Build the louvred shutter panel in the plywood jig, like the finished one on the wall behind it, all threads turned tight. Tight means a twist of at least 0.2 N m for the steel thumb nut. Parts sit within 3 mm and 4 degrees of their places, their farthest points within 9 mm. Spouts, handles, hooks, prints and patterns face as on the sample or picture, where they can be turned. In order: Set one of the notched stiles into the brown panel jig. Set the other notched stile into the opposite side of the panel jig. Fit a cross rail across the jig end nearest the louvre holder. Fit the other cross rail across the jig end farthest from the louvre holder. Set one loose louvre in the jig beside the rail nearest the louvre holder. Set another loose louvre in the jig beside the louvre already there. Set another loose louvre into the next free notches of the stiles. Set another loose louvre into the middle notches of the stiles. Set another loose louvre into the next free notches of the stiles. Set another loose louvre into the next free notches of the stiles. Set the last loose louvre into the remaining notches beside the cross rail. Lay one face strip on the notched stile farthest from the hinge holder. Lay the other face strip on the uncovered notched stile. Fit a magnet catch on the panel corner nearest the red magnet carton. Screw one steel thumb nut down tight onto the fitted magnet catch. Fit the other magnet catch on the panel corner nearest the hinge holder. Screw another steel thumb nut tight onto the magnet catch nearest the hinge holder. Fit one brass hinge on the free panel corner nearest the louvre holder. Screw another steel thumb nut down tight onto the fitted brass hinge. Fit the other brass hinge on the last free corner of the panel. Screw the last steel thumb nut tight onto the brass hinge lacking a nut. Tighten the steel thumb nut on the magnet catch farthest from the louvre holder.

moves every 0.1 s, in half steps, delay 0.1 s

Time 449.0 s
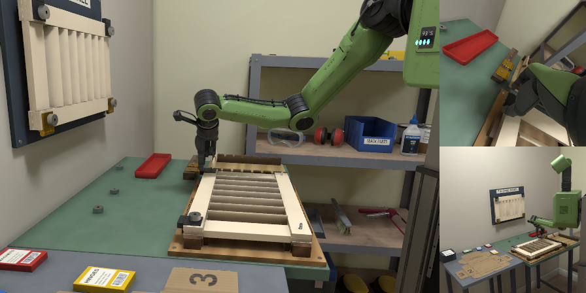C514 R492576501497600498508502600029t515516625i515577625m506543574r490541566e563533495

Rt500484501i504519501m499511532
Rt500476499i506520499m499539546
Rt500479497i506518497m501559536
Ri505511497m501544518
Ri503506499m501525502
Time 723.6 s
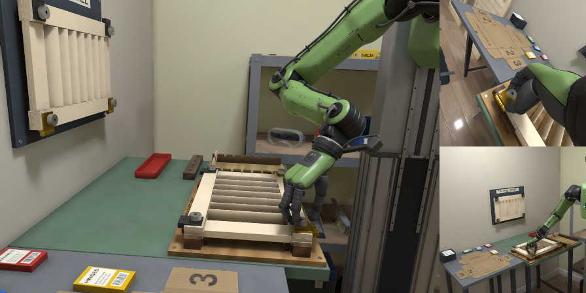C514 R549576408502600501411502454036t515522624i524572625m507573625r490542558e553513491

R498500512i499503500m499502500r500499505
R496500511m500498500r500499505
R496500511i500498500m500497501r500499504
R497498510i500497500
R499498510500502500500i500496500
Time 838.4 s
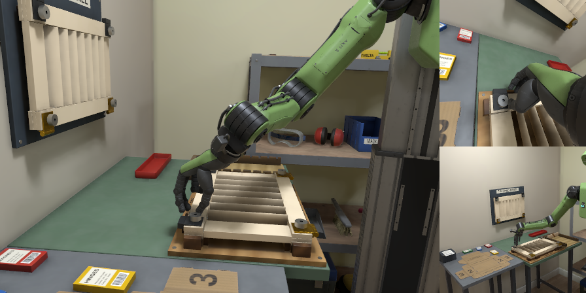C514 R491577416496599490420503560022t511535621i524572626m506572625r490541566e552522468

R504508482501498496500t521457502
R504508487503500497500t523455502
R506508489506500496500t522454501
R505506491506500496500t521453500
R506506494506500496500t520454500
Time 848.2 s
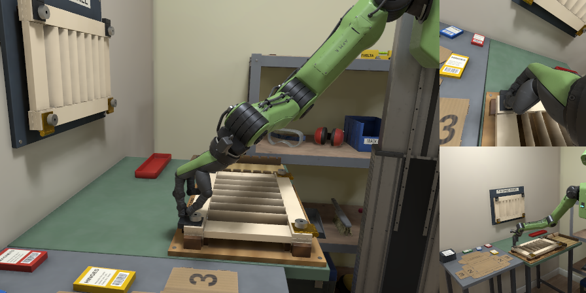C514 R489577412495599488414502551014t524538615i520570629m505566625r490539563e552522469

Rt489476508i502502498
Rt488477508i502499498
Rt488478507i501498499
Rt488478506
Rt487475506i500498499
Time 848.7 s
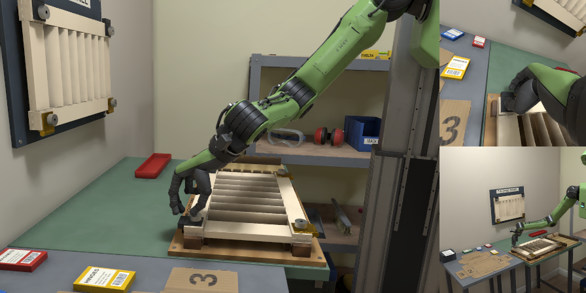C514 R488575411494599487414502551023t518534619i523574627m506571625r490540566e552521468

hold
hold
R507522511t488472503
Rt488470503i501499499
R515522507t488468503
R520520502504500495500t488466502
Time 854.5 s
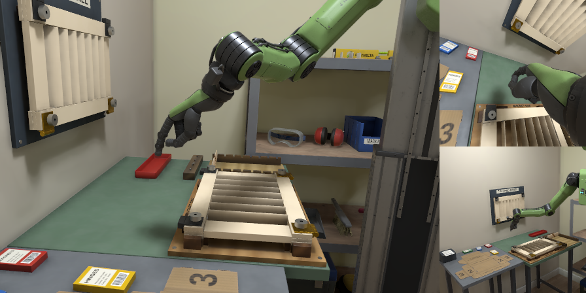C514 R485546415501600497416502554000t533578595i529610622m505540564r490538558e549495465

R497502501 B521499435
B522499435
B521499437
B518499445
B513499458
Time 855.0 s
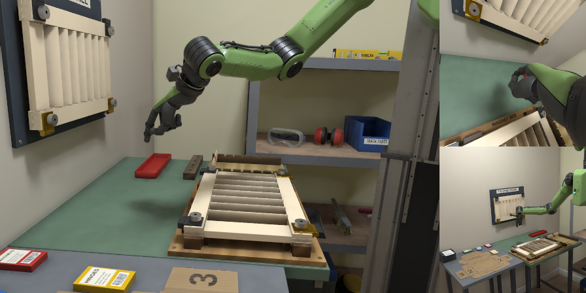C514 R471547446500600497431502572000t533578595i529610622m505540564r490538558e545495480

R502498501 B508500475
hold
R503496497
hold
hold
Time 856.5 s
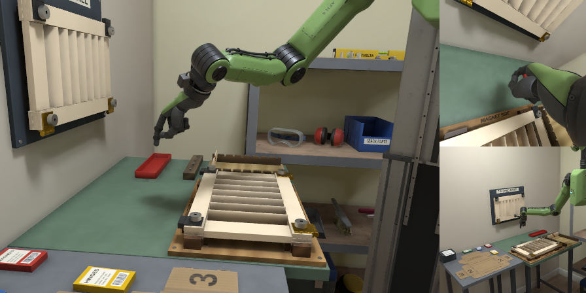C514 R479551451505600497423506564000t533578595i529610622m505540564r490538558e551500487

R570530457497464489500
R570532457497464489500
R570530459497466489500
R569530461497466489500
R570530459497466489500
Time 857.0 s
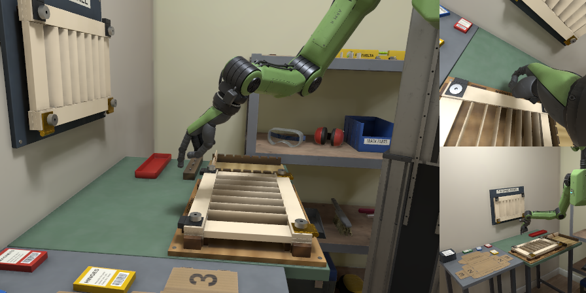C514 R498559440515599499408514536000t533578595i529610622m505540564r490538558e563507489

R572530460497466489500
R572530460497466491500
R569530461497466491500
R569530461497466491500
R567528463496468492500
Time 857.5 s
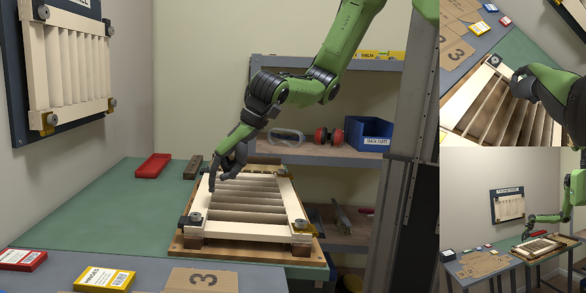C514 R517567430524597503403524504000t533578595i529610622m505540564r490538558e575512487

R553522471496476494500
R536514480497484495500
R518506489
hold
hold
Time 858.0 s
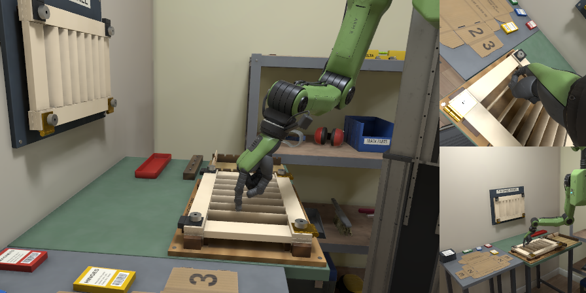C514 R529572424529596506406529484000t533578595i529610622m505540564r490538558e584515484

hold
R501510498
R501518498498502499500
R503518505498504499500
R501514515500506500500
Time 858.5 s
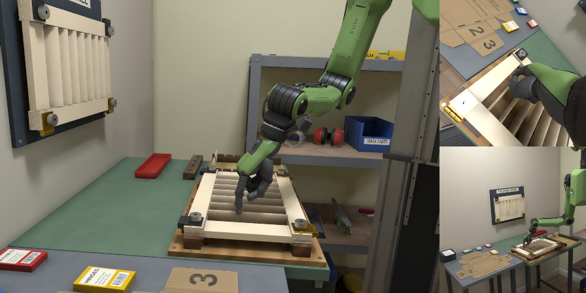C514 R529574423529596505406530484000t533578595i529610622m505540564r490538558e584515484

R502508520500506500500
R503502518500506500500
R502500513500506500500
R501500511500506500500
R502498507500504500500
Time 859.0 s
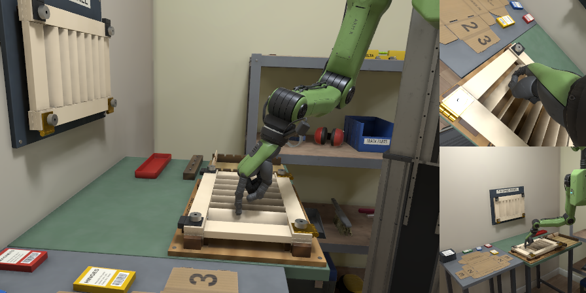C514 R530576427529596503405529490000t533578595i529610622m505540564r490538558e585515487

R502496507500504500500
R503496505500504500500
R501496504500504500500
R501492503500504500500
R501490503500504500500
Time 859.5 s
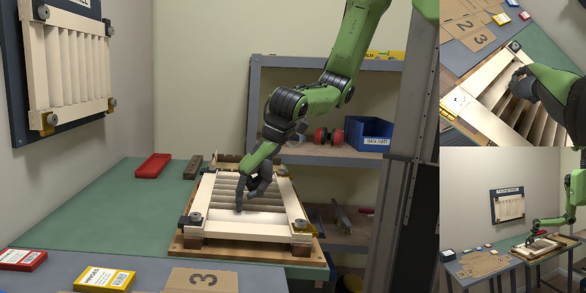C514 R530575429529596502405529494000t533578595i529610622m505540564r490538558e585514489

hold
hold
R500500500
hold
R499498502500502500500
R501496509500506500500
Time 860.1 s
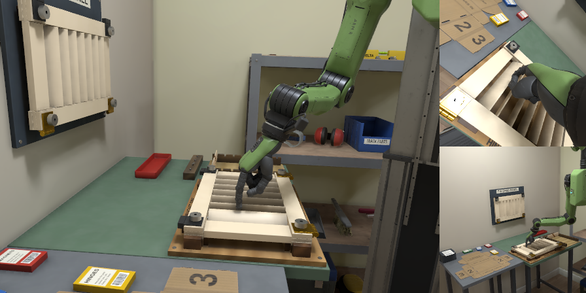C514 R530574429529596501405529495000t533578595i529610622m505540564r490538558e585514489

R503496516500508500500
R502504513500506500500
R502516507
R500518500
R499514496500498500500
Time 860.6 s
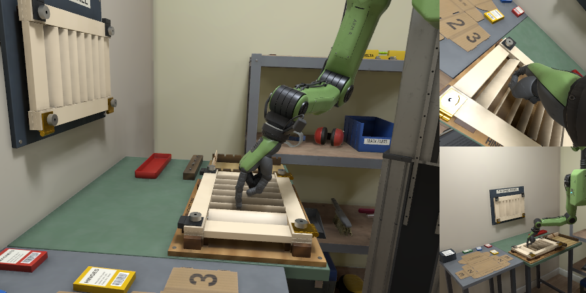C514 R531575432529596500404529500000t533578595i529610622m505540564r490538558e586514491

R499506491500496500500
R499502491500496500500
R499500491500496500500
R499500489500496500500
R500500487500496500500
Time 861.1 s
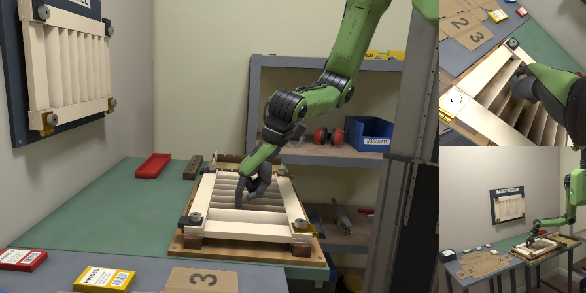C514 R530576430530595501405530496000t533578595i529610622m505540564r490538558e585514489

R499498489500496500500
R500496494500496500500
R501494498
R500488500
R499484502
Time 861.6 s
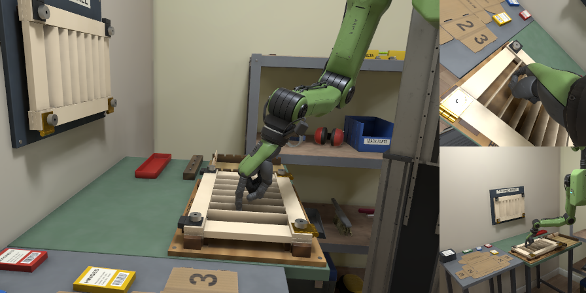C514 R530575428530595502405530494000t533578595i529610622m505540564r490538558e585515488

R499484502500502500500
R500486500
R500492500500500500500
hold
hold
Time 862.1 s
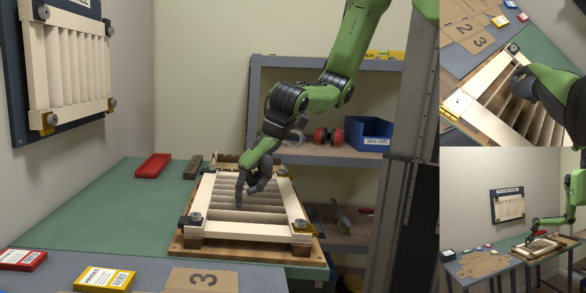C514 R530572428529596502405529495000t533578595i529610622m505540564r490538558e585514488

hold
R499500489500496500500
R498500479500492500500
R496500473498492499500
R496500473498492499500
R499500483500494500500
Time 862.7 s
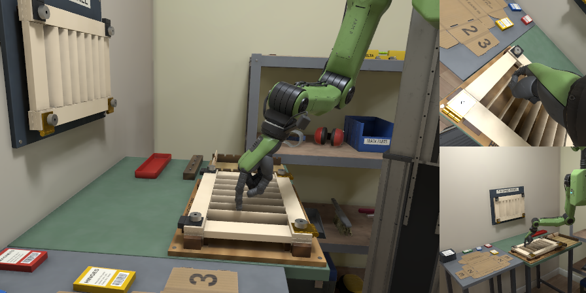C514 R530572425530595503405530490000t533578595i529610622m505540564r490538558e584515485

hold
R500500500500500500500
hold
hold
R499506502500498500500
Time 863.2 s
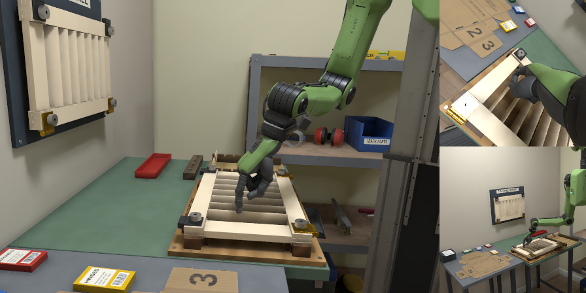C514 R529572423530595503405530488000t533578595i529610622m505540564r490538558e584515483

R500512506502496501500
R502514513502498501500
R501512517499502502500
R501508517499504502500
R503502516500506500500
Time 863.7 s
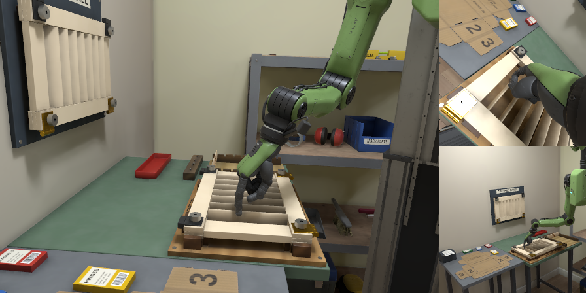C514 R529575425529596504405529487000t533578595i529610622m505540564r490538558e585515485

R503500511500506500500
R501498509500506500500
R502498507
R503498505500504500500
R501496504500504500500
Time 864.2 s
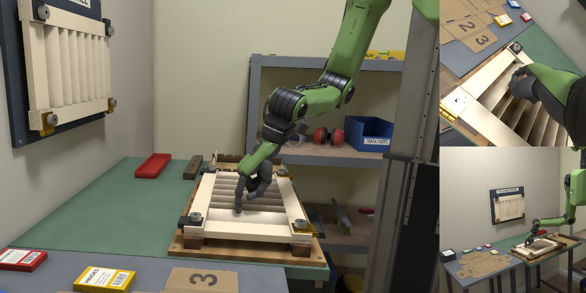C514 R530575428529596502405529492000t533578595i529610622m505540564r490538558e585515488

R501494504500504500500
R501492504500504500500
R501492503500504500500
R500494500
hold
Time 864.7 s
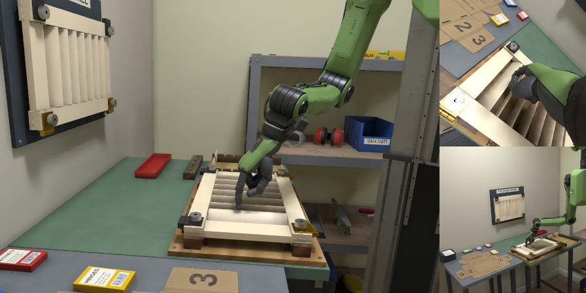C514 R530574429529596501404529495000t533578595i529610622m505540564r490538558e585514489

hold
hold
R501502509500504500500
R503504518500508500500
R504508520500508500500
R504512520500508500500
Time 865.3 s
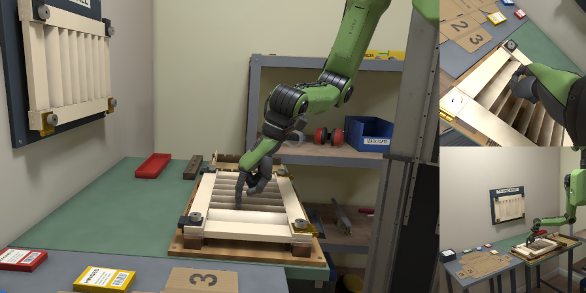C514 R530574431529596500404529498000t533578595i529610622m505540564r490538558e585514491

R503508518500508500500
R502502513502506501500
R503500511502506501500
R503500511500506500500
R501498509500506500500
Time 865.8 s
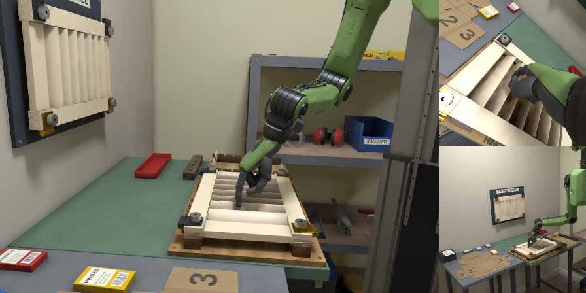C514 R531575435529596499404529505000t533578595i529610622m505540564r490538558e586513494

R501496504500506500500
R501496503500506500500
R501494503500506500500
R501492503500506500500
R501492503500504500500
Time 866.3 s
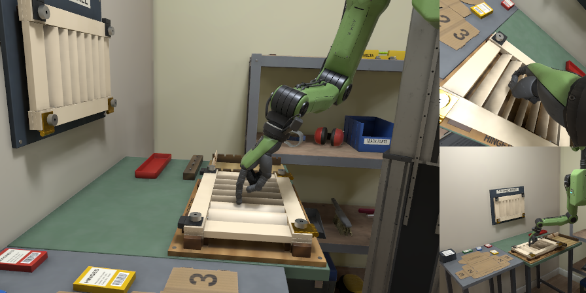C514 R532574437529596497405529510000t533578595i529610622m505540564r490538558e586513495

hold
R500498500
hold
hold
R501502509500506500500
R503506518500510500500
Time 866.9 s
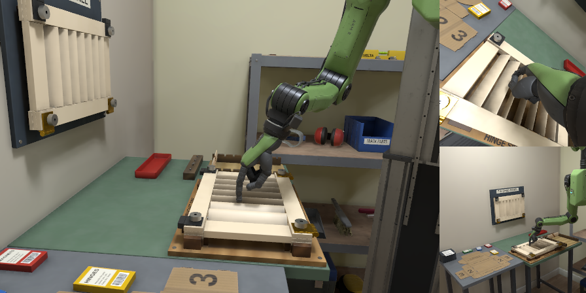C514 R532573437529596496405529512000t533578595i529610622m505540564r490538558e586513496

R502508521500510500500
R502510520500510500500
R503508518500510500500
R501504515502508501500
R500500513500508500500
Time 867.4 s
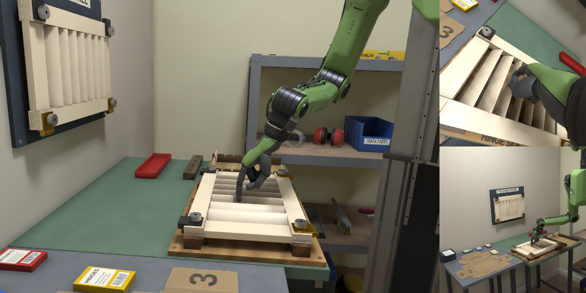C514 R532576442528596494407529521000t533578595i529610622m505540564r490538558e587512499

R501498509500510500500
R501494504500510500500
R501492503500508500500
R499492502500508500500
R499492502500508500500
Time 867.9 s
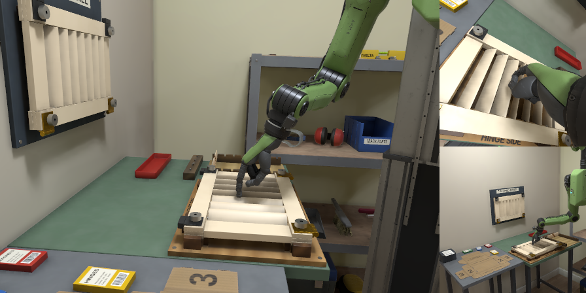C514 R533574444528596491409529529000t533578595i529610622m505540564r490538558e586511501

R500494500
hold
hold
R501496509502506501500
R501494517502512501500
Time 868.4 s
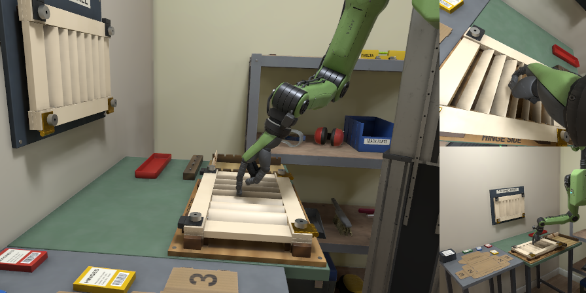C514 R533573444527596490410529532000t533578595i529610622m505540564r490538558e586511501

R500504513500512500500
R501516504498508499500
R501518498
R499512496499502497500
R498506493
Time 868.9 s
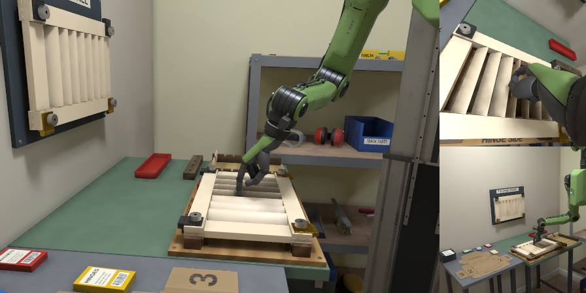C514 R533576446527596488413529539000t533578595i529610622m505540564r490538558e586511502

R497500489498498499500
R499498489
R499500489500496500500
R499500489501496498500
R499500489
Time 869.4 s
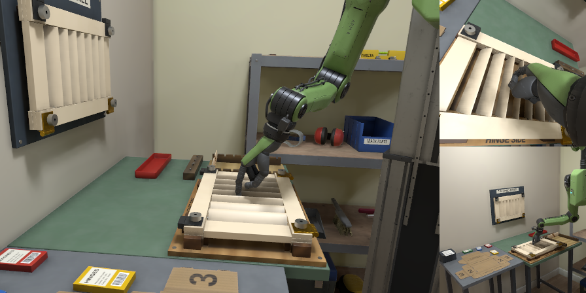C514 R532576444528595488412530537000t533578595i529610622m505540564r490538558e586512499

R501498492500498500500
R501494498500496500500
R501488503
R501484503501498503500
R502484501
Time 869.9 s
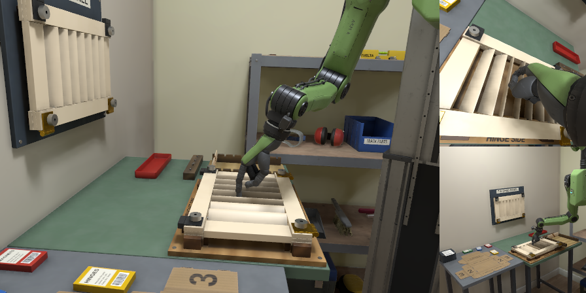C514 R532574443528595489411530535000t533578595i529610622m505540564r490538558e586512499

R500486500
R500492500
hold
hold
R499500489498496499500
R498500479499492497500
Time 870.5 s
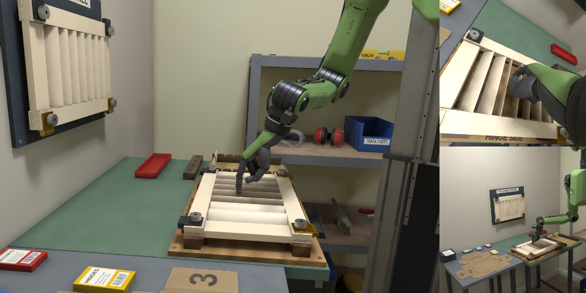C514 R532572443527596489411529535000t533578595i529610622m505540564r490538558e586511500

R498500474499492497500
R497500476499492497500
R499500485
hold
R502500501
